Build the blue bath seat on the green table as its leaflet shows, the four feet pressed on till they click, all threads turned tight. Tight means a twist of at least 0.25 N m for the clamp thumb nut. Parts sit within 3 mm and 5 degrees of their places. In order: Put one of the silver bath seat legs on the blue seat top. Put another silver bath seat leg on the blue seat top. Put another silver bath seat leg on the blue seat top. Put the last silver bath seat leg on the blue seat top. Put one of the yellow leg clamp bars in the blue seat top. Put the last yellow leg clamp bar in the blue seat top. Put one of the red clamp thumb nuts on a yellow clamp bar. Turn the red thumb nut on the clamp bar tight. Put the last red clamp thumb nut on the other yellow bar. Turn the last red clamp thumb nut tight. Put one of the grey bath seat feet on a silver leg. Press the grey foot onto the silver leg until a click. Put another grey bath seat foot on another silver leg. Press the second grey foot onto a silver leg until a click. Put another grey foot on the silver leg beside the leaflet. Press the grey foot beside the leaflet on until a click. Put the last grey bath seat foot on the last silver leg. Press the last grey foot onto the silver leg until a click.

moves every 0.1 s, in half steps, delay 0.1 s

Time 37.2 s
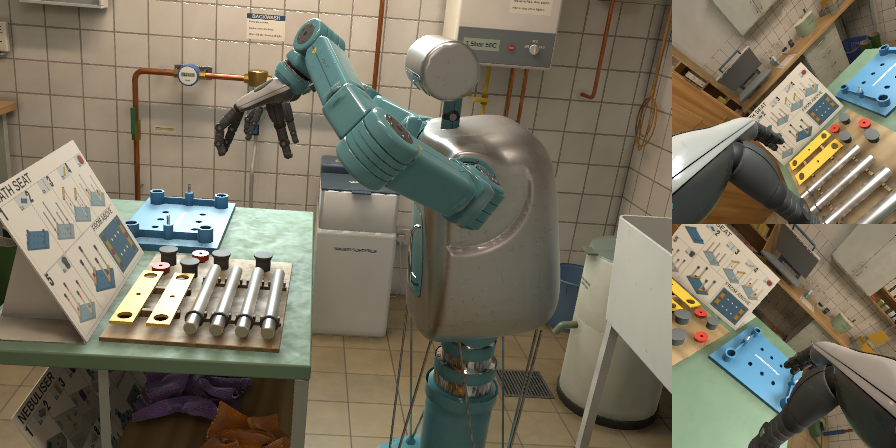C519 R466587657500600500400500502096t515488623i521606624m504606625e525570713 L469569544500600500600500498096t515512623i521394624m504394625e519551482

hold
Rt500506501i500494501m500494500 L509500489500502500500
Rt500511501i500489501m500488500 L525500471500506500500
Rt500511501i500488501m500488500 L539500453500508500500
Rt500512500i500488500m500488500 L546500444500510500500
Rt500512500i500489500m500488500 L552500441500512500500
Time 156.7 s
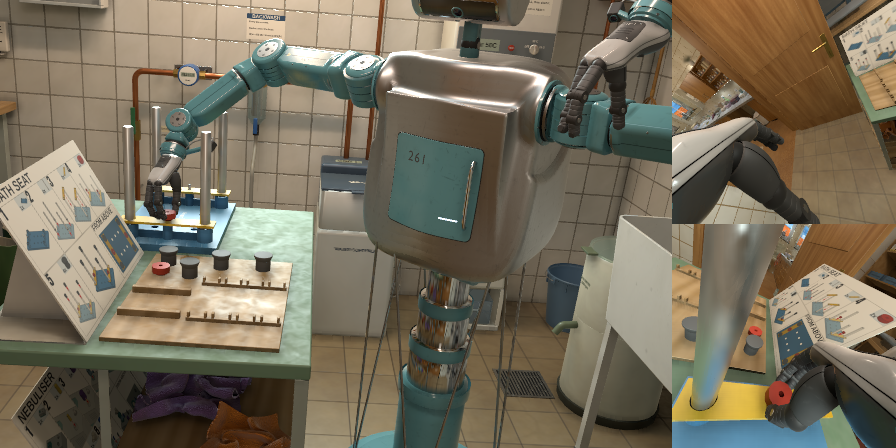C519 R409631626515599492452500413030t514524624i521568626m504569625e465543673 L590534469500600500581501559096t515512623i521394624m504394625e657540484

R500498500503482506500t501504500i500497500m500499500
R503498500505446517500t500499500i500501500m500501500
R507500499506410527500t499499500
R507500499503392530500t499498500i500501500m500502500
R504500502497388530500t499498500i500502500m500502500
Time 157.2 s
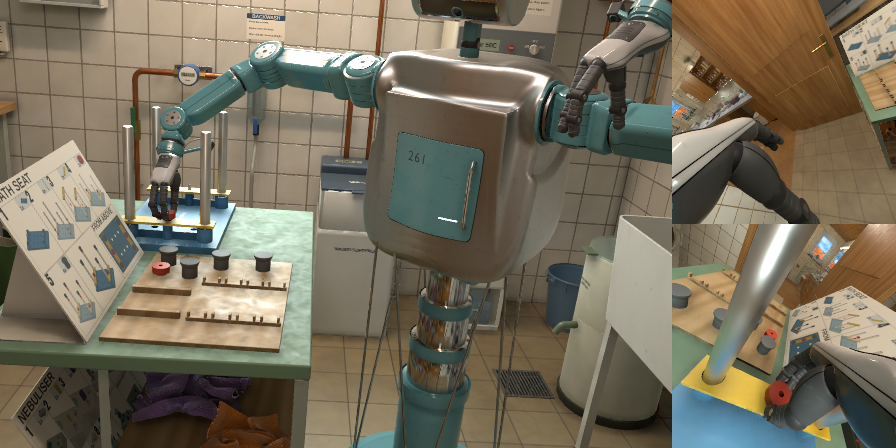C519 R409631626502600499496499400034t515522625i521571626m503571625e461546669 L590534469499600500581501559096t515512623i521394624m504394625e657540484

R504502504492386527500m500502500
R503502506486386523500i500503500
R501504507475390526500i500502499
R500504508465402527500e479524451
R500504506474440519500
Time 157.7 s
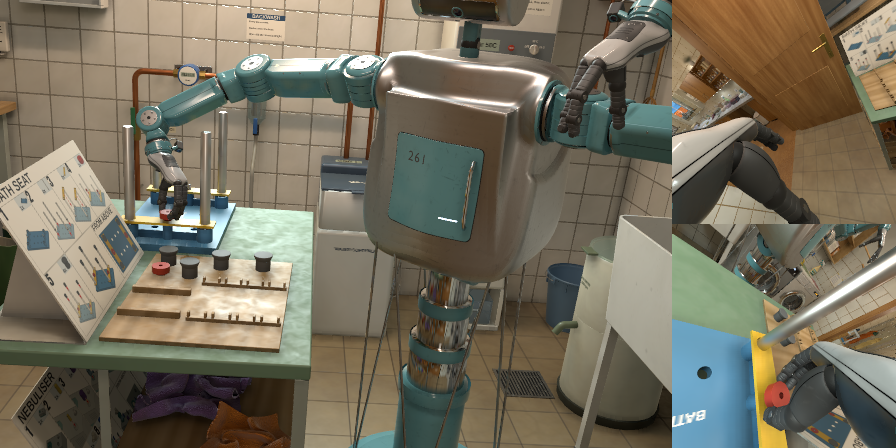C519 R409631627486596477583499444038t515520625i521573625m503573625e454554657 L590534469500600500581501559096t515512623i521394624m504394625e657540484

R499500501488478508500m501500500
R501502501499496501500
hold
Rt501504499i500498500m500498500
R500500500501502501500t501501499i500496500m500496500
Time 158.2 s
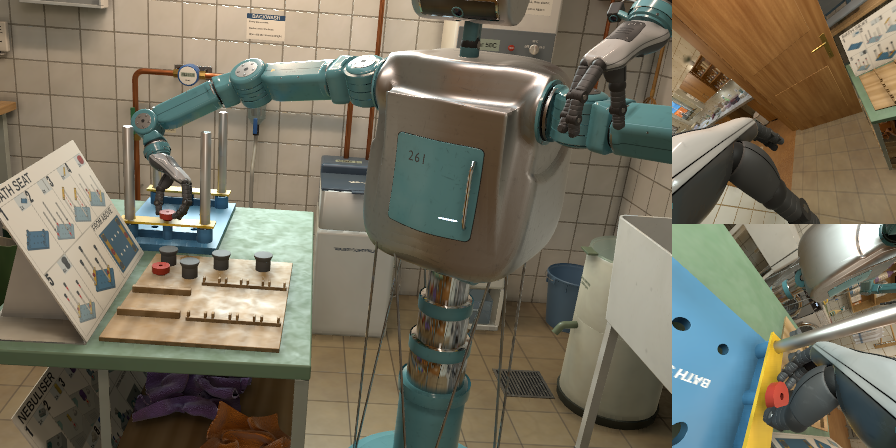C519 R409631627485593466591500460038t515520624i521574625m504572625e454554655 L590534469500600500581501559096t515512623i521394624m504394625e657540484

R500500500503506500500t501501500m500496500
R500500500501508499500t501500500i500496500m500496500
R501500499504516496500t500499500i500496500m500501500
R500498494520548487500i500496500m500501500
R498498491534582474500t500505500i500499500m500499500
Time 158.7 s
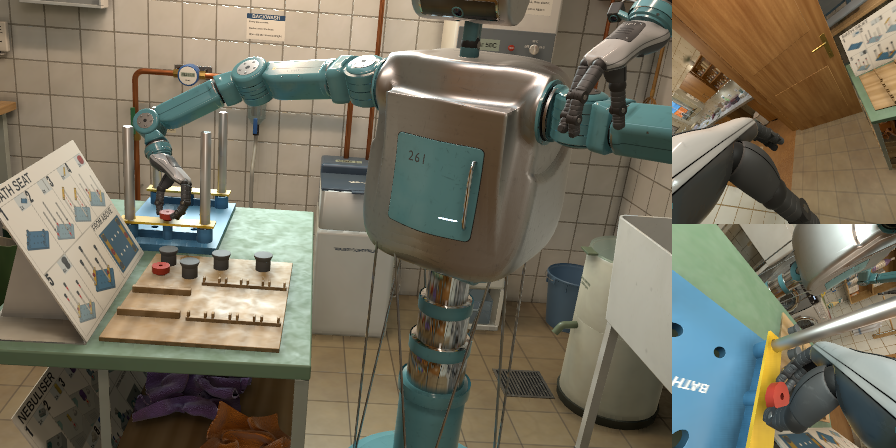C519 R409631627485597480578500437035t515520624i522568625m504570625e455552658 L590534469500600500581501559096t515512623i521394624m504394625e657540484

R498498491530602470500t501510499i499496499m500496499
R496498493518610472500t501515498i499493498m500494499
R496498496510614475500t501514497i499491498
R494498497504614472500t501515496i499490497m500492498
R494498500497612467500
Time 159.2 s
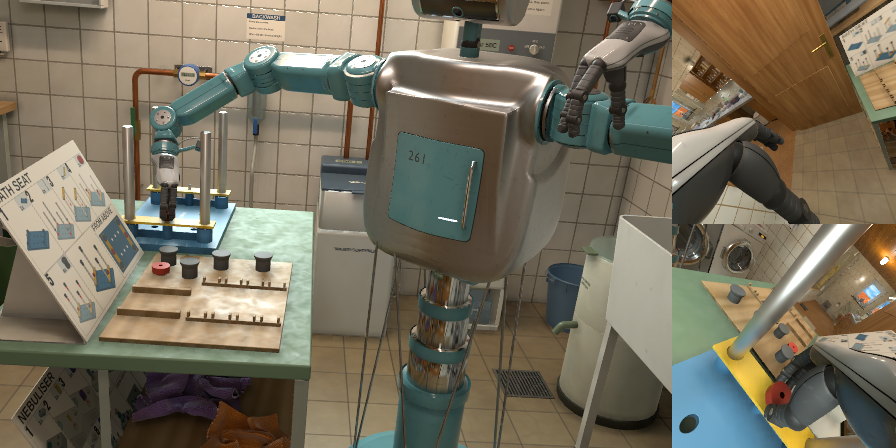C519 R409631626505600500490500401030t515524624i521568625m504569625e462546669 L590534469499600500581501559096t515512623i521394624m504394625e657540484

R494500503493604469500
R496500504492566480500
R498498504496526493500
hold
hold
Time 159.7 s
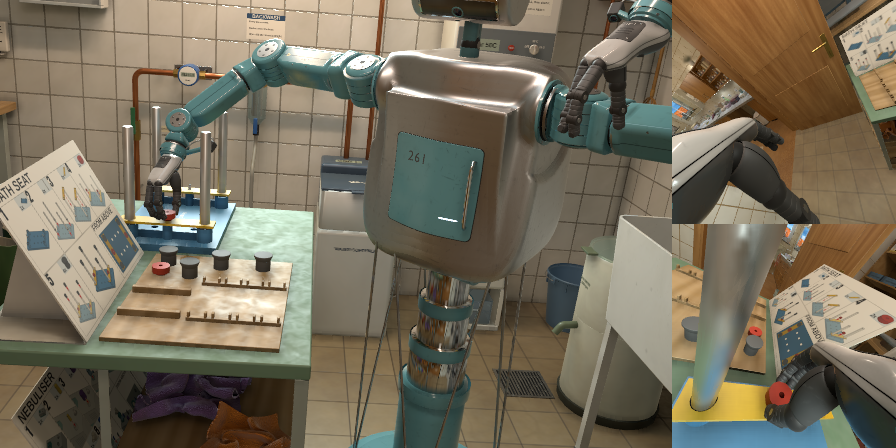C519 R409631626515599491451499413030t515523624i521567625m504569625e465543673 L590534469500600500581501559096t515512623i521394624m504394625e657540484

R500498503501494501500t500511498i500493499m500495499
R500498503504482504500t500504500i500498500m500498500
R503500500506446516500t500499500i500501500m500501500
R506500500507408529500t499499500m500501500
R507500502503390533500t499498499i500501499m500502499
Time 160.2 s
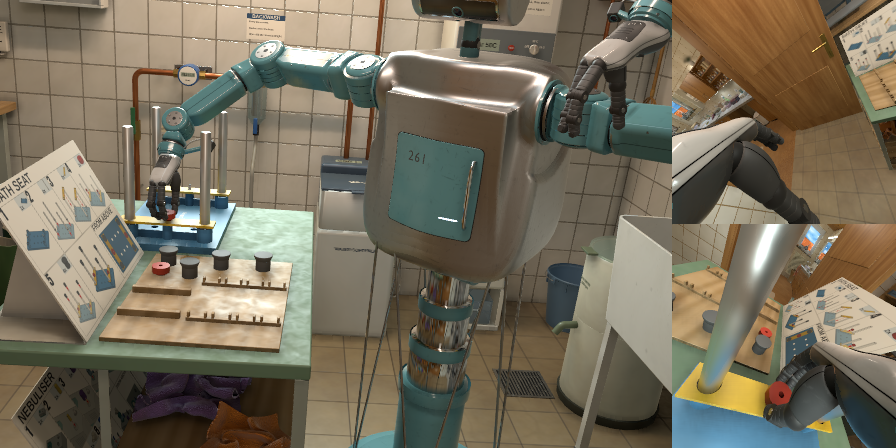C519 R409631626502600499496499400033t516522624i521570625m503570625e463545671 L590534469499600500581501559096t515512623i521394624m504394625e657540484

R506500503497386530500t499498500i500501500m500502500
R504502504492386524500
R501502504488386522500
R501504507475392526500i500501500m500501500
R501504510463404528500i500502500e479526457
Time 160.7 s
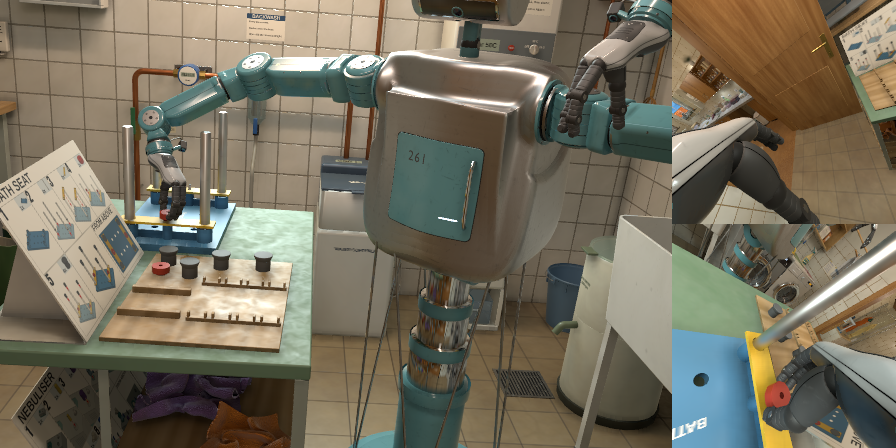C519 R409631627486597482577499436037t515520624i521571625m503572625e455552659 L590534469500600500581501559096t515512623i521394624m504394625e657540484

R501502507472440520500e486512473
R497500500490476509500
hold
hold
R500500500501502499500t500503500i500497500m501497500
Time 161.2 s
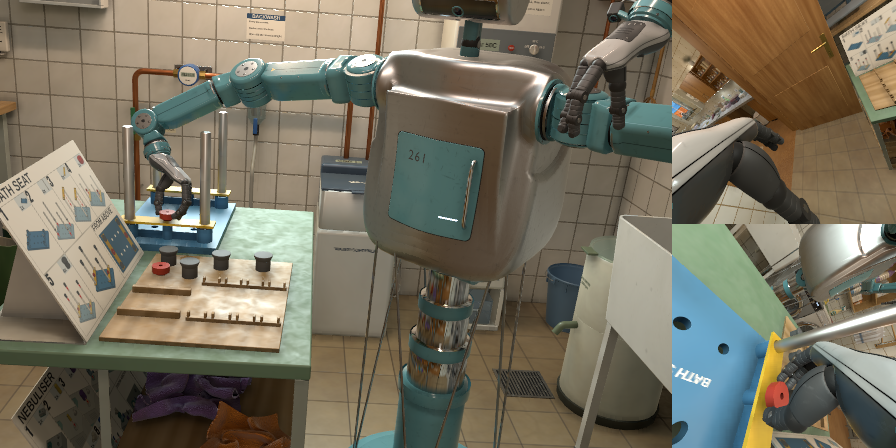C519 R409631627485593466591500460038t515520624i521573625m503573625e454554655 L590534469500600500581501559096t515512623i521394624m504394625e658540484

R500500500501506499500t500506500i500495500m501495500
R501500499501508499500t500501500i500495500
R501500499506516497500i500495500m500495500
R502498496520548487500t500505499i500498499m500499499
R499498493534582474500t501513498i500495499m500499499
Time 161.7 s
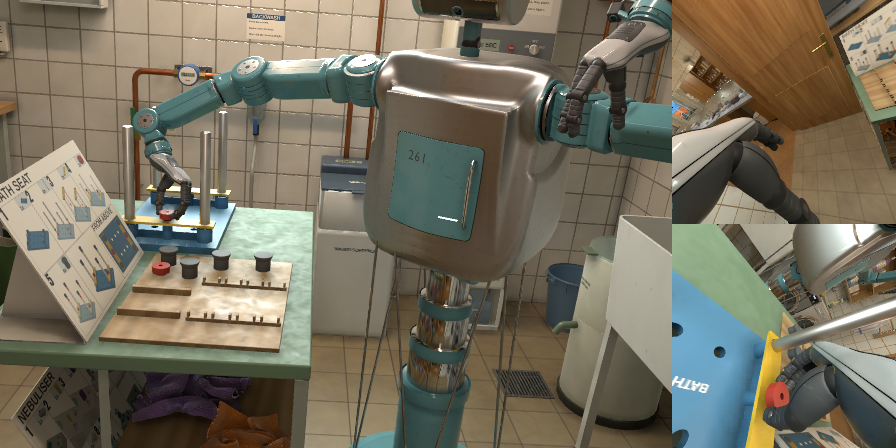C519 R409631627484596476583500444032t515521625i521568626m504568626e455552658 L590534469500600500581501559096t515512623i521394624m504394625e658540484

R498498491530602470500t501518496i500492497m500496498
R496498493518610472500i499491497
R496498496508614473500t502516496i499490497m500493498
R494498497503614473500i499490498
R494498500498612469500
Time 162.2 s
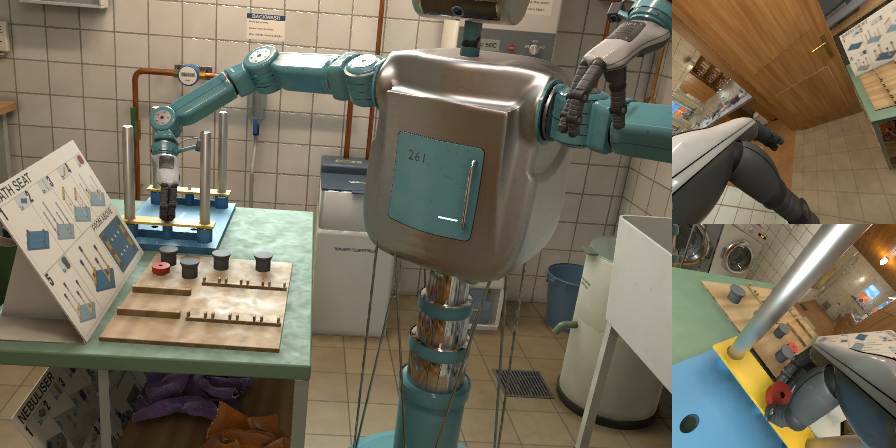C519 R409631626504600500489500401029t515524624i521568625m504569625e462546669 L590534469499600500581501559096t515512623i521394624m504394625e658540484

R494498503491604467500m500494499
R497500503491566478500
R499500501498526491500
hold
R499500501500500500500
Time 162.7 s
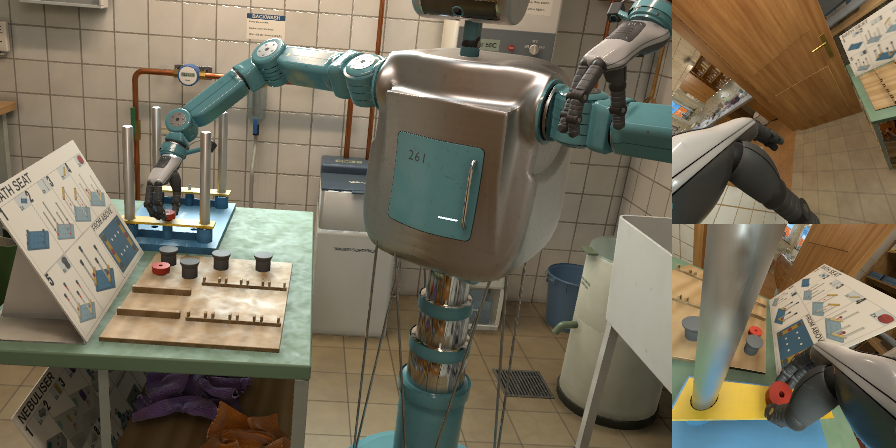C519 R409631626515599492451500413029t515524624i521568625m504569625e465543673 L590534469500600500581501559096t515512623i521394624m504394625e658540484

hold
hold
R499498501501494501500t501511498i499492498m500495499
R497498500503482506500t500504499i500497499m500498499
R500500500505446517500t500499500i500501500m500501500
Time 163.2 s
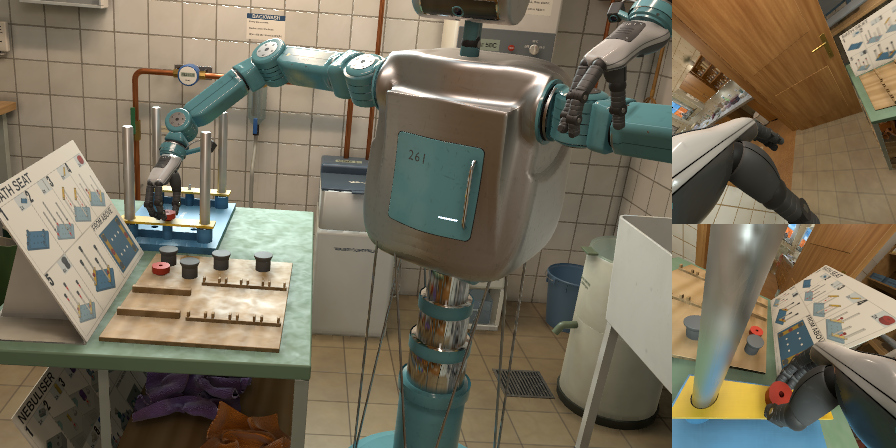C519 R408631626513599493457500410030t517523624i521568626m504569625e464543672 L590534469500600500581501559096t515512623i521394624m504394625e658540484

R503500500507410529500t499499500i500501500m500502500
R504500502504392531500t498498500i500502500m500502500
R504500502499386528500t499498500i500502500m500503500
R503500503492384524500t499498500m500502500
R503502506486386523500t500499500
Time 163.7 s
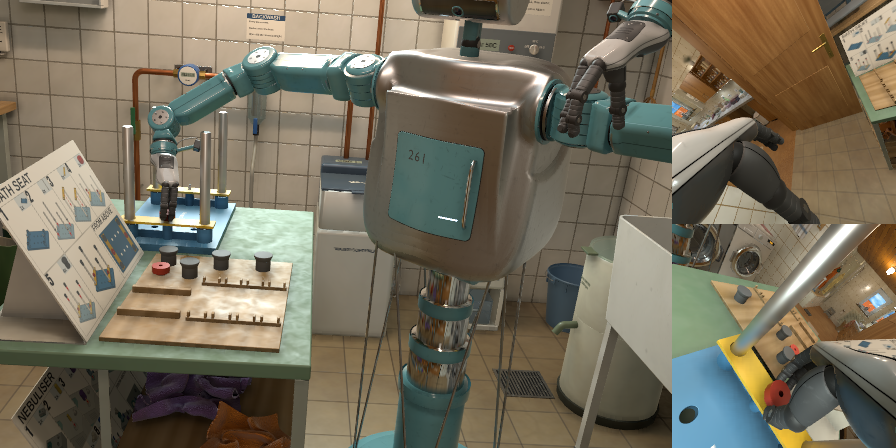C519 R408631627491599495546500411037t516521624i521572626m504572625e458549663 L590534469500600500581501559096t515512623i521394624m504394625e658540484

R501504507473392527500
R501504510463402528500
R501502507474440519500
R501502501490478507500i500501500
R499500499499496501500
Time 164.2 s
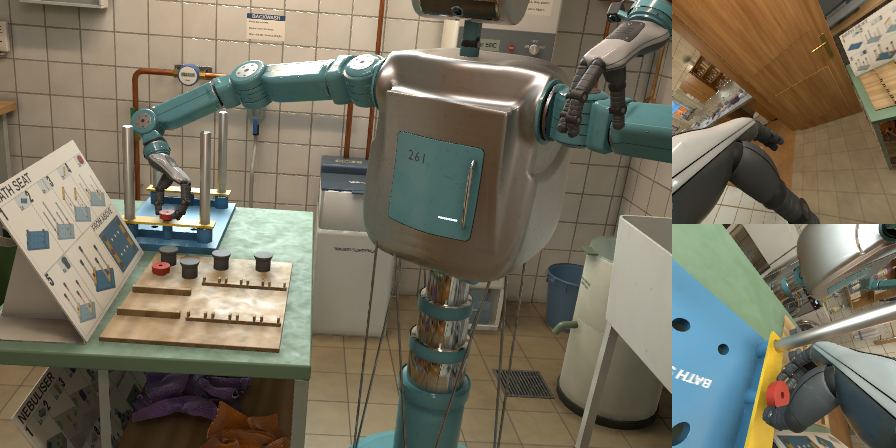C519 R408631627485593466591500459037t516520624i521573626m503573625e454555655 L590534469500600500581501559096t515512623i521394624m504394625e658540484

R499500499
Rm501501500
Rt499503500i500496499m501498500
R500500500501502499500t499505500i500493499m500496500
R500500500503504500500i500494500
R500500500503508500500t500499500i500501500m500496500
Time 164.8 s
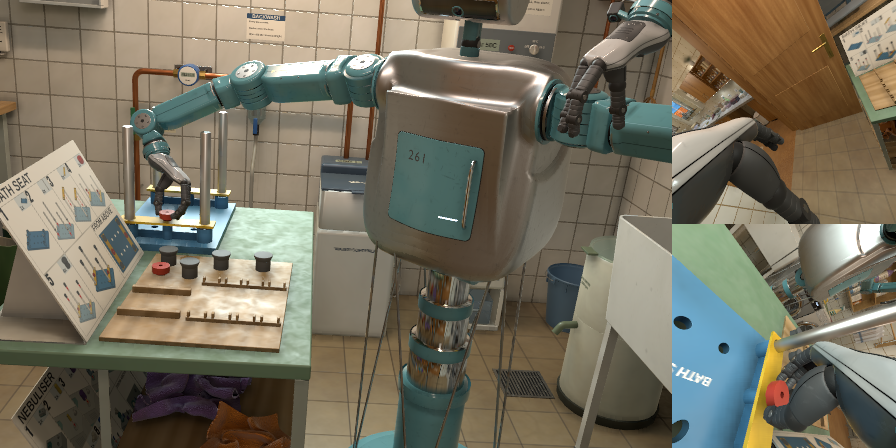C519 R408631627485593467591500458033t515522625i521570626m504570625e454555655 L590534469500600500581501559096t515512623i521394624m504394625e658540484

R501500499506516497500t500503499i500498499m501500500
R499500496519548485500t501509498i499494498m500498499
R498498491532582473500t502516497i499491498m500497499
R498496491528602471500t502514497m500495498
R498498491518610475500t501514497i500490498
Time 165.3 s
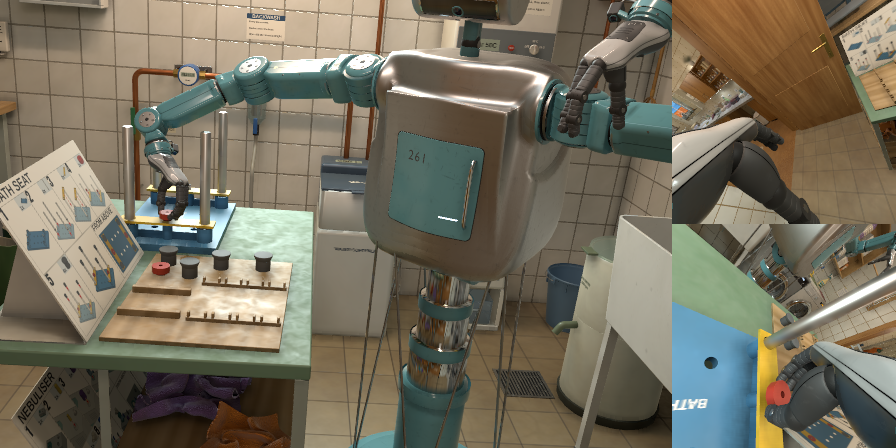C519 R408631627489599492558500418030t515525624i521570625m504570625e457551662 L590534469500600500581501559096t515512623i521394624m504394625e658540484

R497498494508614473500t501512497i500491498m500495499
R494498497503614470500t501514497i499490498
R493498498497612467500
R493498501493604469500
R496500501494566479500
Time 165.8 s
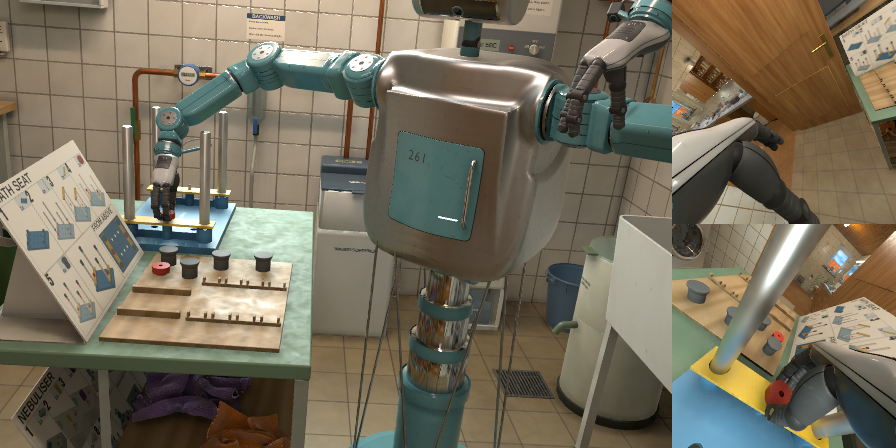C519 R408631626512599495462500408030t515524624i521569625m504569625e463543671 L590534469500600500581501559096t515512623i521394624m504394625e658540484

R499500501498526491500t502515496
hold
Rt501510498i500494499m500497500
Rt501508499i500495499m500498500
R499498501500494503500t500503500i500498500m500499500
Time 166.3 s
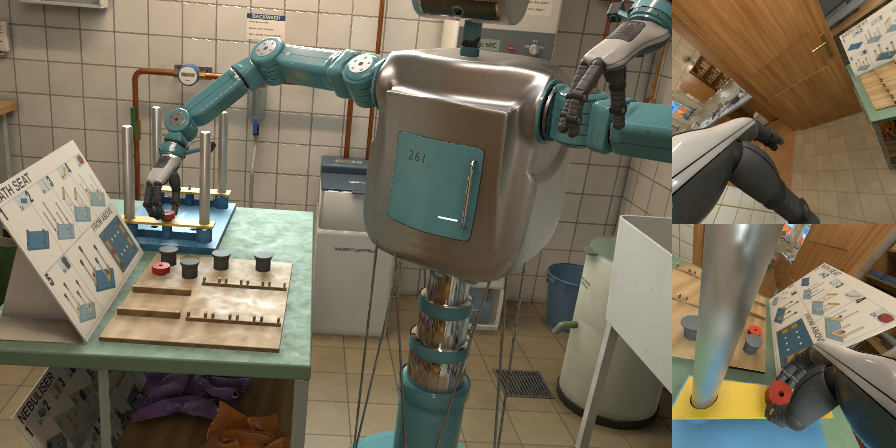C519 R408631626515599492452500412031t515524624i521569626m504570625e464542672 L590534469500600500581501559096t515512623i521394624m504394625e658540484

R500500500503482506500t500499500i499500500m500500499
R501500499505446517500i500501500m500501500
R504500499506410527500t499498500i500502500m500502500
R506500500503392530500t499498500m500503500
R507500502499388528500i500501500m500502500
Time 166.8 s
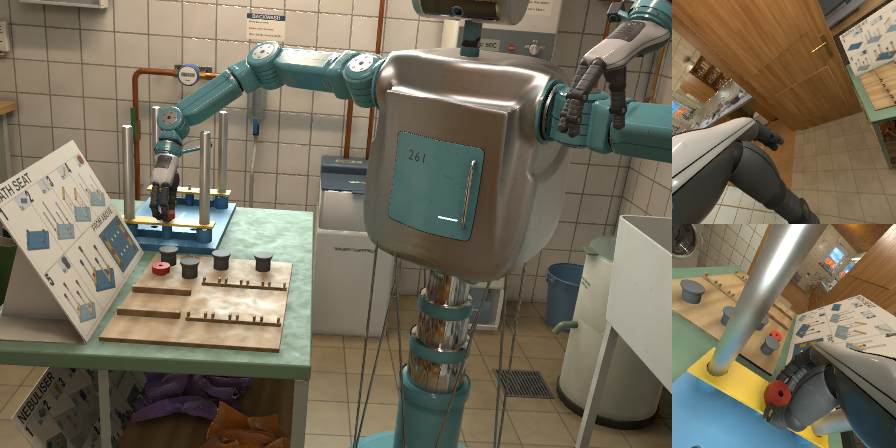C519 R408631627497600499517500401036t515521625i521572626m504572625e461546668 L590534469500600500581501559096t515512623i521394624m504394625e658540484

R504500504492388527500
R501502504486388523500i500501499
R501504507475392526500
R501504510463404528500i500501500
R501504507472440520500
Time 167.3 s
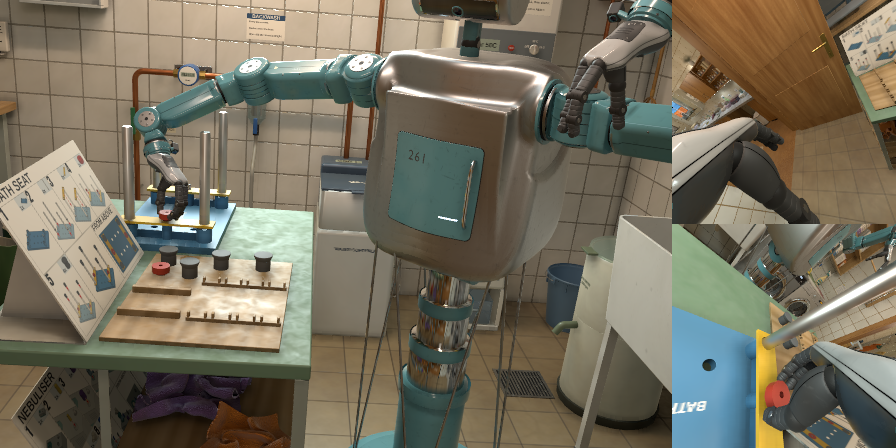C519 R408631627485594468589499454038t515520625i521573625m504573625e455555657 L590534469500600500581501559096t515512623i521394624m504394625e658540484

hold
hold
hold
Rt500506500i500494500m500496501
R500500500501504499500
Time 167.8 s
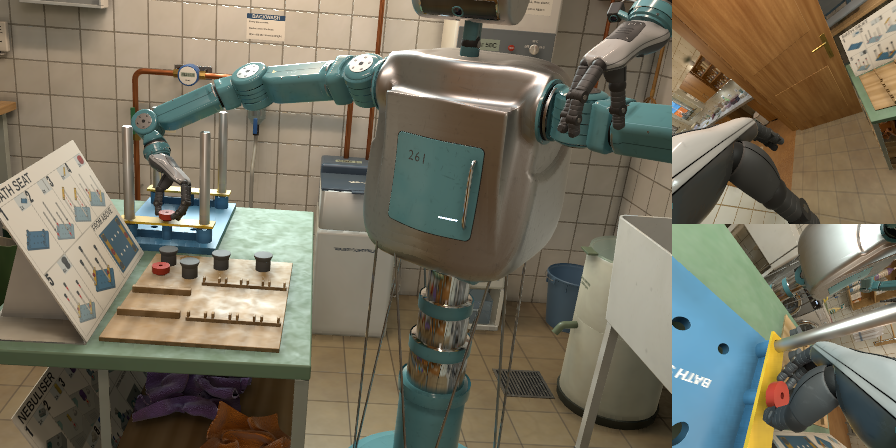C519 R408631627484593466591500458036t515521625i521572626m504572625e454556656 L590534469500600500581501559096t515512623i521394624m504394625e658540484

R500498500504508499500t500506500i500494500m500495500
R501498499507516496500t500500499i500499499m500494499
R499498496519548485500t501508499i500495499m500497499
R498498491531582474500t502514497i499491498m501497499
R498498491528602471500t503519495i499488497m501496498
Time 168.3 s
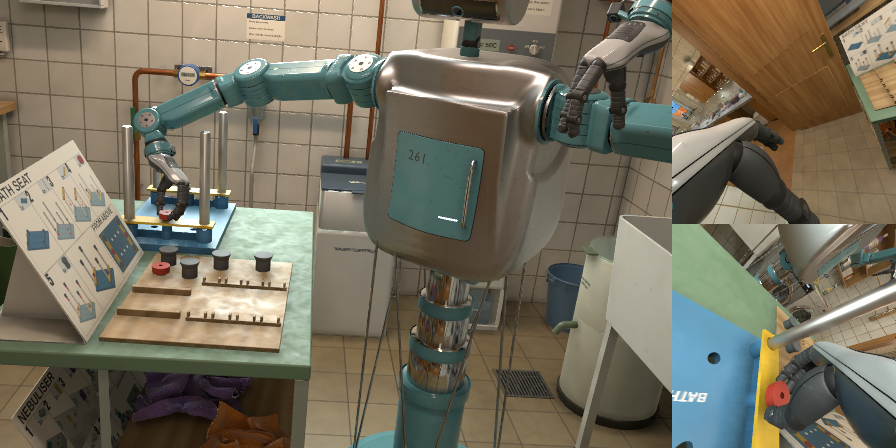C519 R408631627486598485572499430031t514523625i522570626m504569626e456553660 L590534469500600500581501559096t515512623i521394624m504394625e658540484

R497498494518610472500m501495498
R497498497510614472500i499488497m500494498
R496498498504614472500
R496498501498612469500m500495499
R496498501493604469500e521476529
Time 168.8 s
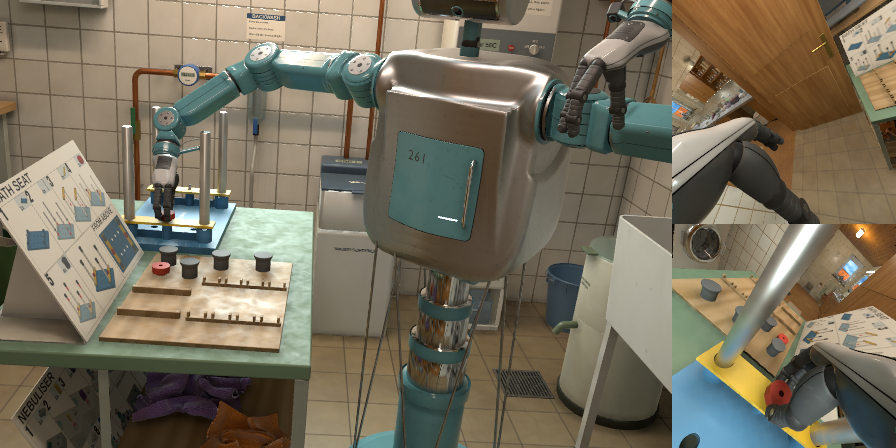C519 R408631626507600498479500402030t514524624i521569626m504568625e462544670 L590534469500600500581501559096t515512623i521394624m504394625e658540484

R497498503492568480500 Le500500500
R499498501495526491500
hold
hold
hold
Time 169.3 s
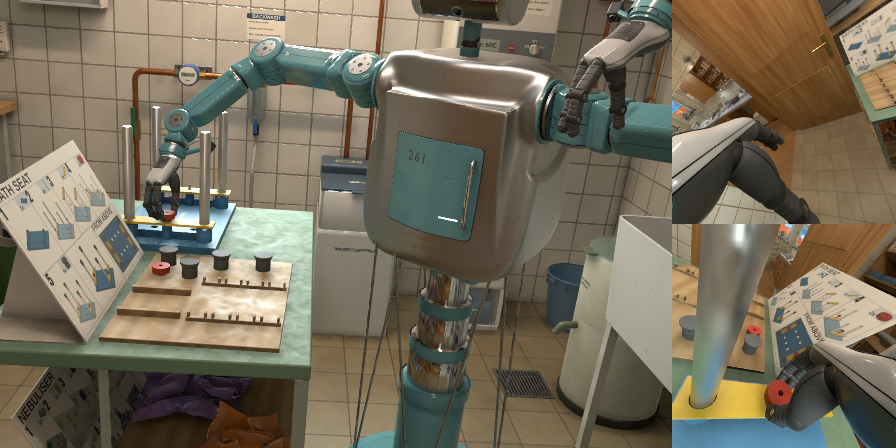C519 R408631626515599491451500413030t514524624i521569626m504568625e464542672 L590534469500600500581501559096t515512623i521394624m504394625e658540484

hold
R500496500
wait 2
R503496500501496501500t503513497i500490497m500496499
R503496500503482506500t501504499i500497499m500499499
R504496499505446517500t500499500i500501500m500501500
R506496497507412529500t499499500i500501500m500502500
R506498500504392531500t499498500i500501500m500502500
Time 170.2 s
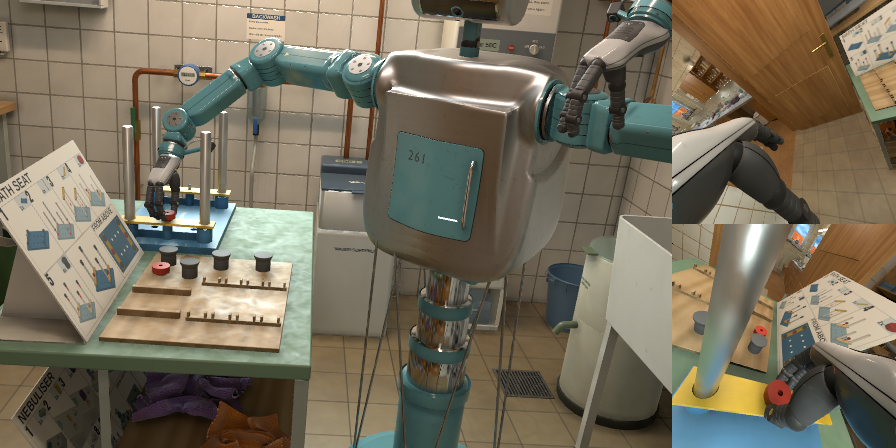C519 R408631626507600497476499403033t515522624i521571626m504569625e462544670 L590534469500600500581501559096t515512623i521394624m504394625e658540484

R506502503499386528500t499498500i500502500m500502500
R504502504492386524500t499498500m500502500
R503502506486388523500i500502500
R501504507475392529500
R501504510466402528500m500501500
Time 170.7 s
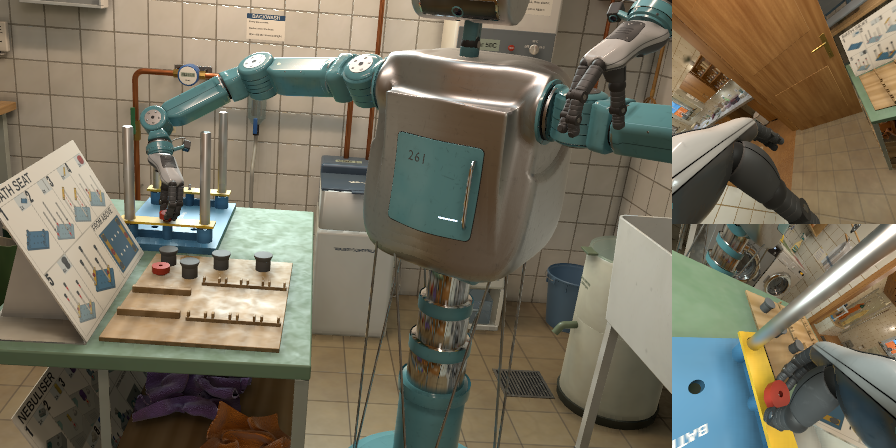C519 R408631627487598486570499429038t514520624i521574626m504572625e456553659 L590534469500600500581501559096t515512623i521394624m504394625e658540484

R501504507474438519500t501500500
hold
Ri500499500
R500500500
hold
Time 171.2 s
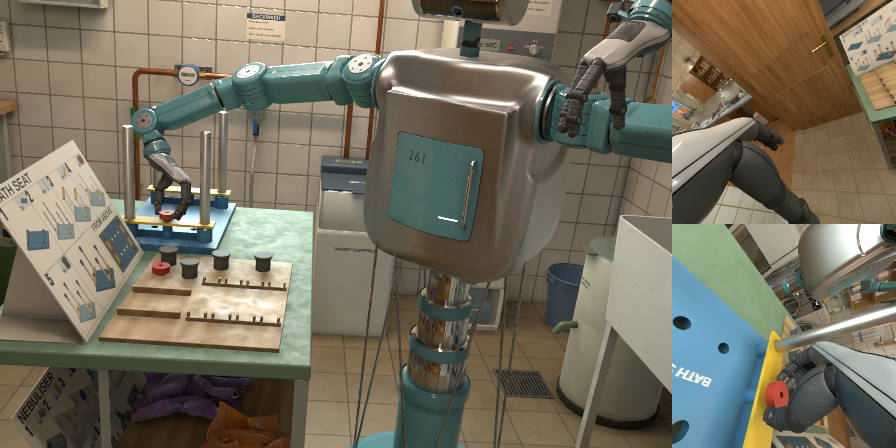C519 R408631627485593466591500459038t515520624i521573626m504573625e455556656 L590534469500600500581501559096t515512623i521394624m504394625e658540484

hold
R499502501
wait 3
R500500500500502500500t500505500i500493499m501495500
R500500500501504499500
R500500500503508500500t500505500i500499500m500498500
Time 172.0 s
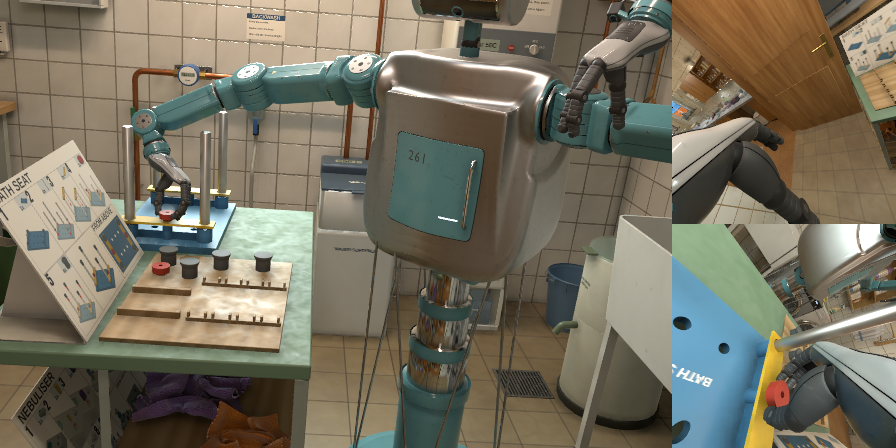C519 R408631627484593467590500457033t515523625i522571626m504571626e455557656 L590534469499600500581501559096t515512623i521394624m504394625e658540484

R499500499506516497500t500501500i499498500
R499500496519548485500t501507499i499494499m500498499
R498498491532582473500t502512497i499490497m500495498
R498498491530602470500t502515496i499488497m500494498
R496498493519610474500
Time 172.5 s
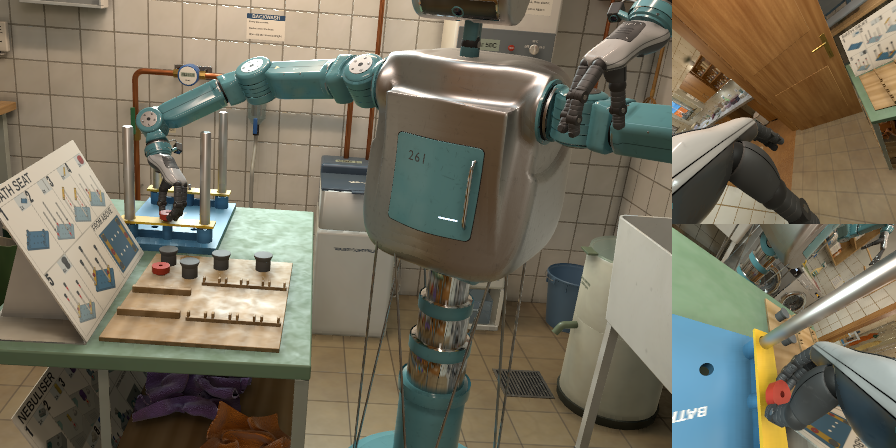C519 R408631627491599495548500413030t515525624i521570625m504570624e457552662 L590534469500600500581501559096t515512623i521394624m504394625e658540484

R496498496510614475500t501515496i499488497m501495499
R494498497504614472500
R493498501497612467500
R494498503490604468500e521476529
R496498504492568480500
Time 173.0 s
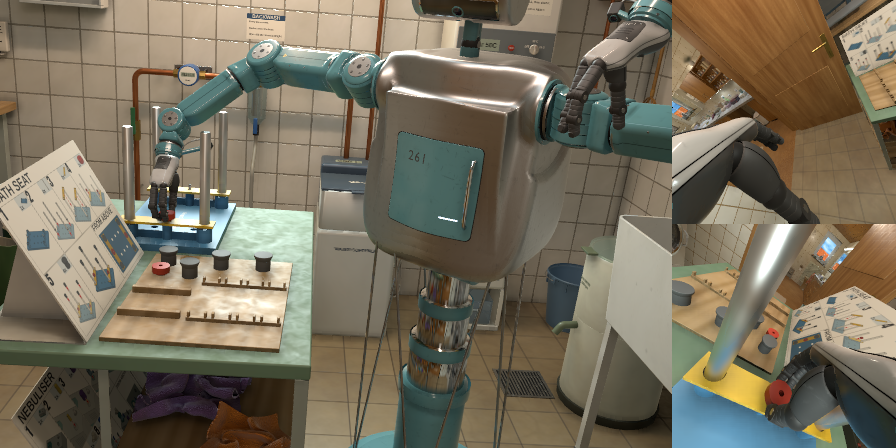C519 R408631626514599493455500411030t514525624i521570625m504569624e463543671 L590534469500600500581501559096t515512623i521394624m504394625e657540484

hold
hold
hold
R500498500501494501500t501508499i500494499m500498500
R500498500503482506500t500499500i500499500m500499500
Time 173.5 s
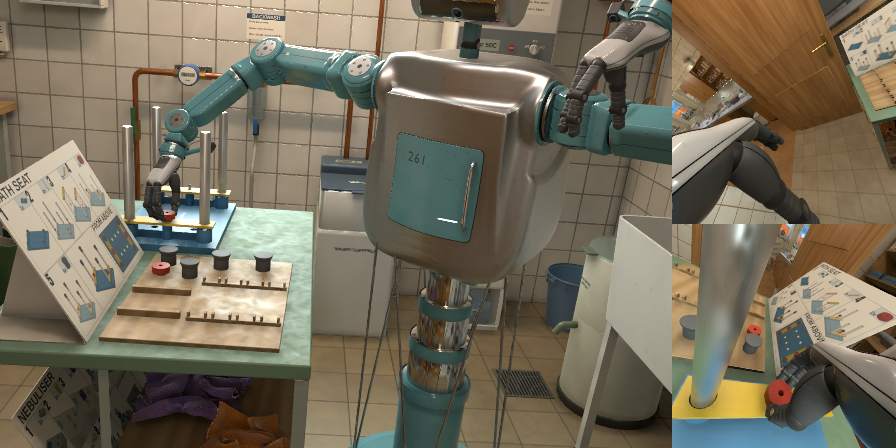C519 R408631626515599492452500412031t514524624i521570625m504570625e464542672 L590534469499600500581501559096t515512623i521394624m504394625e657540484

R501498499505446517500i500501500m500501500
R504500499506410527500t499499500i500501500m500502500
R507500499503392530500t499498500i500501500m500503500
R507500502497388530500
R504502504492386527500m500500499
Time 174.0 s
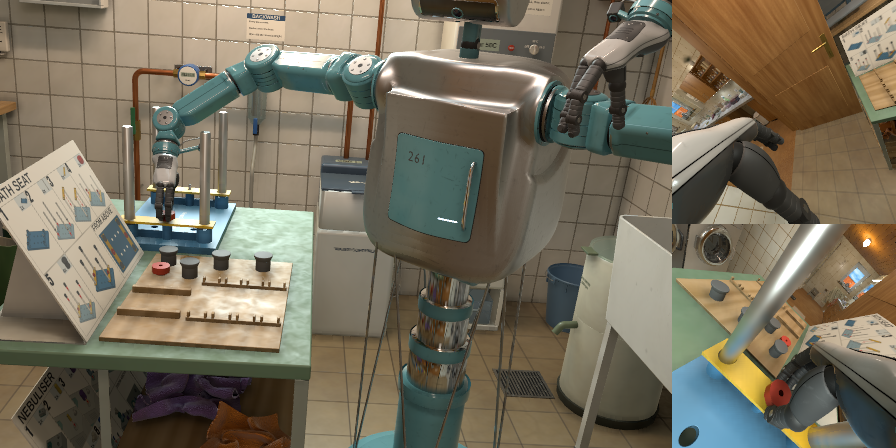C519 R408631627494600498526500403036t514522624i521573626m504573625e460548666 L590534469500600500581501559096t515512623i521394624m504394625e657540484

R501502504486386523500m500499500
R501504507476390527500e477532448
R501504510466402528500
R500502506474440519500
R501502501488478508500
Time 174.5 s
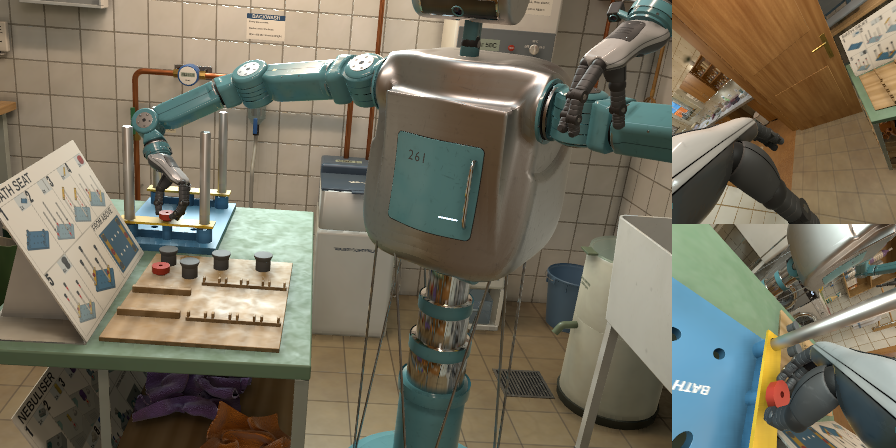C519 R408631627485593467591500458036t514521624i521573626m504572625e454556655 L590534469500600500581501559096t515512623i521394624m504394625e658540485

R500500500499496501500
Rm500501500
Rt501500500
Rt501503500i500495499m500498500
R500500500500502500500t501505500i500493499m500496500
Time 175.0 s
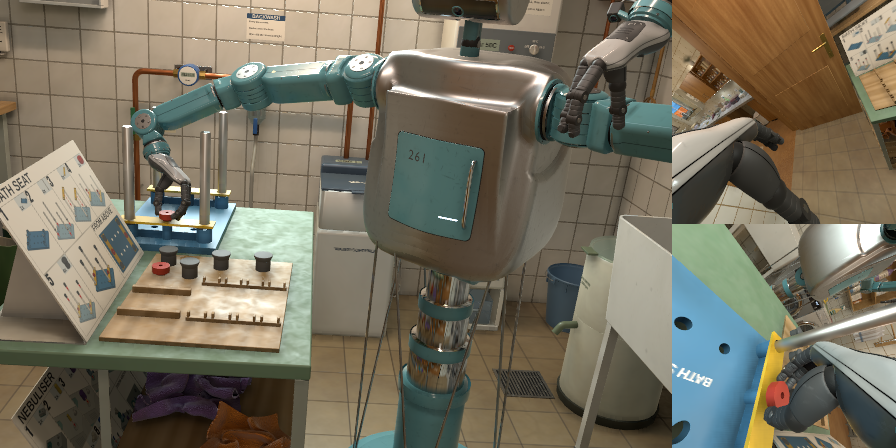C519 R408631627485593466591500459036t515521624i521572626m504572625e454556655 L590534469500600500581501559096t515512623i521394624m504394625e658540484

R500500500501506499500i500494500m500496500
R500500500503508500500t500501500i499500500m500501500
R499500499506516497500t501506499i499496499m500499500
R497500494519548485500t501513497i499492498m500497499
R499498490532582473500t502516496i500489497m500494498
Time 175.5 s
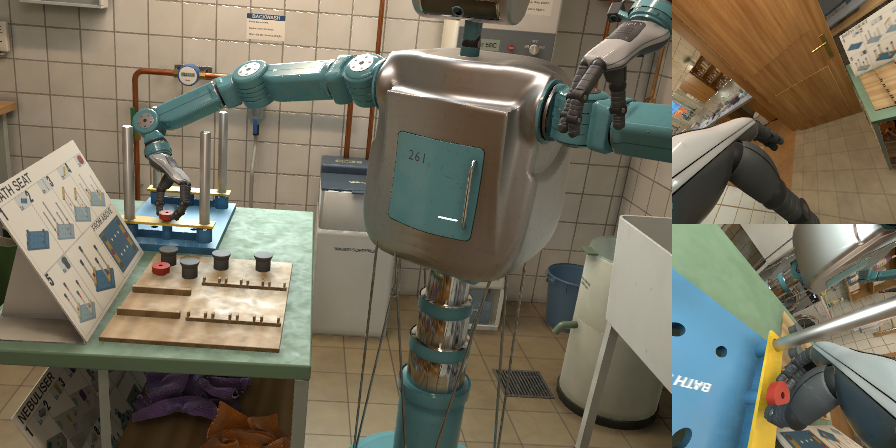C519 R408631627484596476582499443031t515524624i521570626m504571625e455554658 L590534469499600500581501559096t515512623i521394624m504394625e658540484

R499498490530602470500
R496498493517610474500i499488497m500494498
R496498496510614475500t501515496m500494499
R494498497504614472500
R494500500497612467500
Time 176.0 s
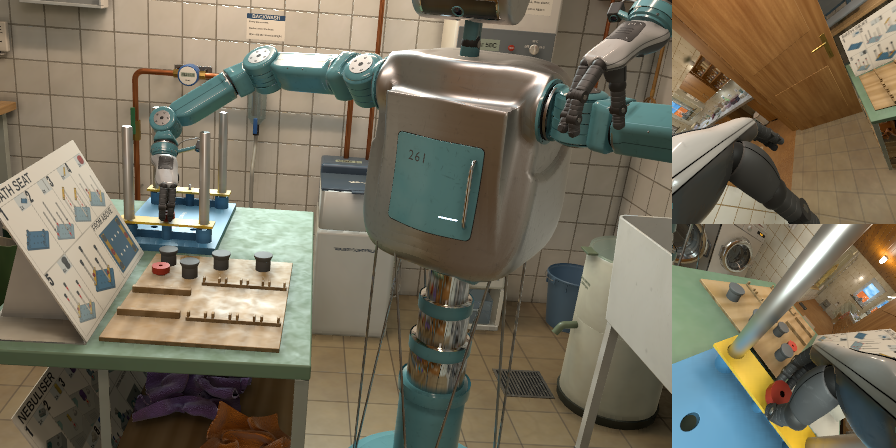C519 R408631626501600500499500400030t515525624i521569625m504569625e461545668 L590534469499600500581501559096t515512623i521394624m504394625e658540484

R493500504491604467500
R494500503492566480500
R497498503496526493500
hold
hold
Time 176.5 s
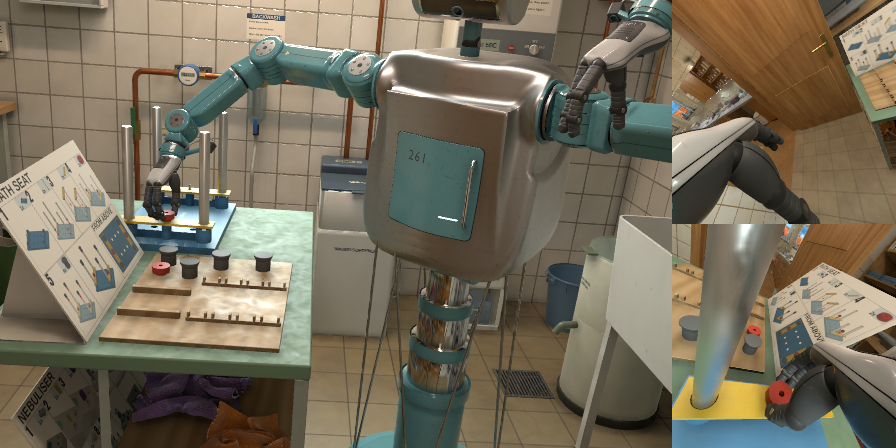C519 R408631626515598491450500413030t515525624i521569625m504570625e464542671 L590534469500600500581501559096t515512623i521394624m504394625e658540484

R499500501501492501500t500512497i500492498m500496499
R500500500503480506500t500504500i500497500m500499500
R503498500505446517500t500499500i500501500m500501500
R504500499507410529500t499499500i500501500
R506500500504392531500t499498500i500501500m500502500
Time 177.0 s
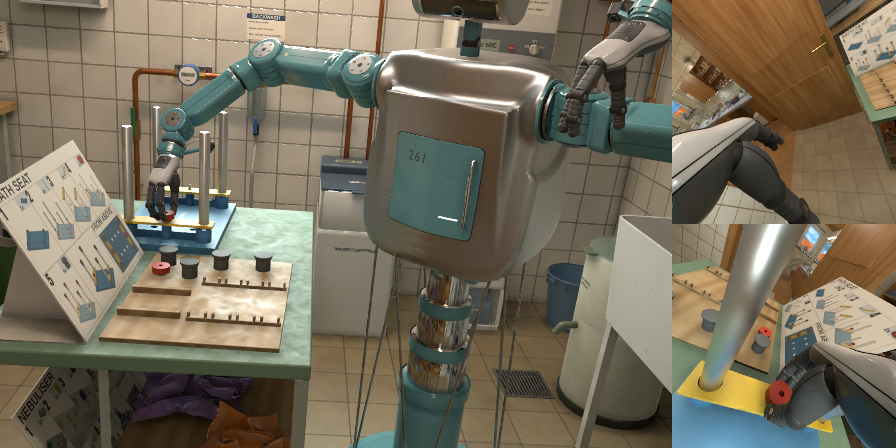C519 R408631626505600498485499401033t516523624i521571626m504571625e462544669 L590534469500600500581501559096t515512623i521394624m504394625e658540484

R506500503499388528500t499498500i500501500m500502500
R504502504493386525500m500502500
R503502506486386523500
R501504507473390527500m500499500
R500504508463402528500i500501500m500499500e481530452
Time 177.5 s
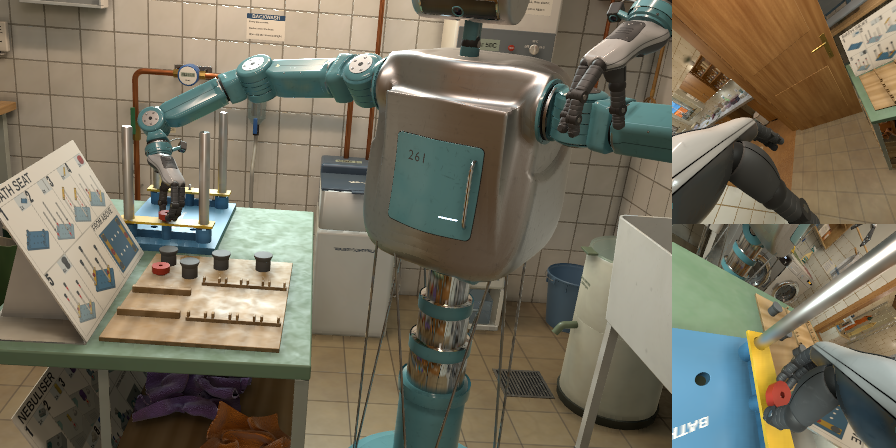C519 R408631627485596477582499443036t515521624i521572626m504573625e456554659 L590534469500600500581501559096t515512623i521394624m504394625e658540484

R500504506474440519500
R499500501490478509500m500501500
hold
hold
R501500499501502499500t500503500i500495500m501498501
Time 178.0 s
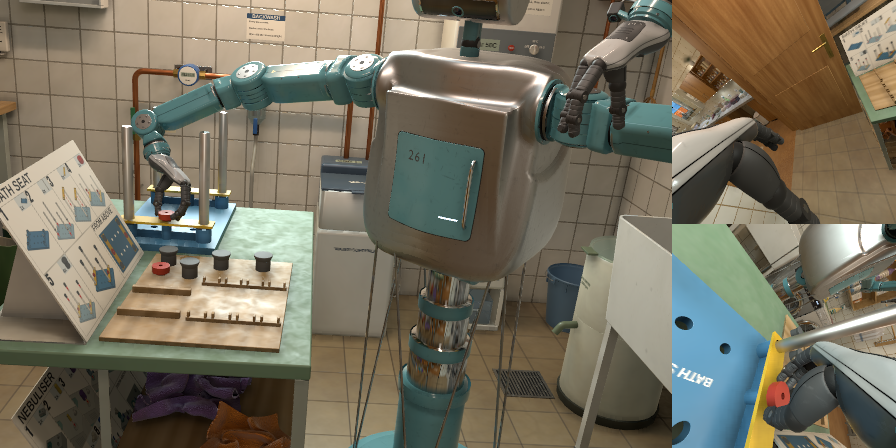C519 R408632627484593466591500458037t515521624i521573626m504573625e454556655 L590534469499600500581501559096t515512623i521394624m504394625e658540484

R501500499501504499500t500506500i500493499m501496500
R501500499503508497500t500501500i500493500m500495500
R500498497507516496500i500498500m500494500
R499498496520548487500m500495500
R498498491532582476500t501507499i500496499m500500499
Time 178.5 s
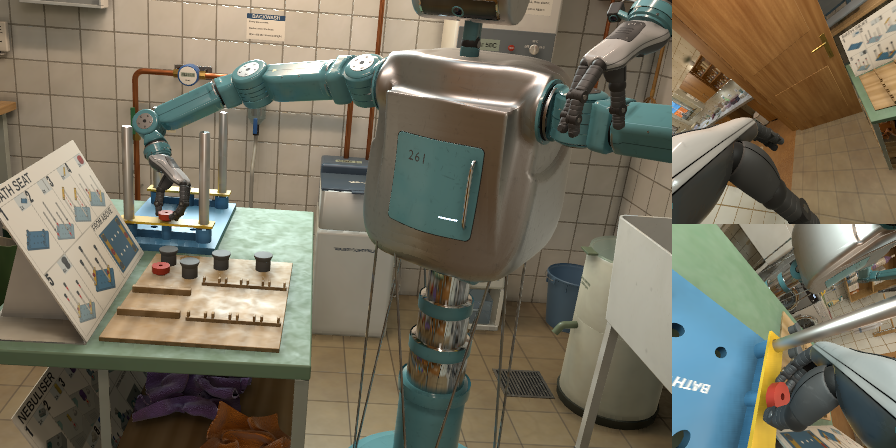C519 R408631627484596476582500443033t515521625i522569626m504569626e455554658 L590534469500600500581501559096t515512623i521394624m504394625e658540484

R498498491528602471500t501513498i499492498m500498499
R495498494518610472500t502517496i499488497m500495498
R494498497508614473500t502517496
R496498498504614472500t501515496m500494498
R494500500497614467500i499488496
